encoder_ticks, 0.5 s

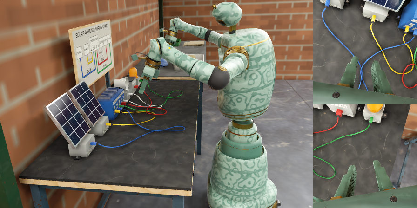R joints 104 71 -73 106 127 -105 41, 517 -354 1080, 35 18 -92, 47 -88 0, 34. L joints 90 76 -59 104 117 -111 66, 518 442 1064, 40 2 -92, 7 -100 1, 28. Torso joints 273. Base. Camera 239 1631 1465, 17 -92 -36, -99 -16 -4
3235,2860,1221,3256,3495,853,2513,34,3072,2910,1382,3233,3380,785,2797,28,273,0,0,2048

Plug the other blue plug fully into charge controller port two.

done
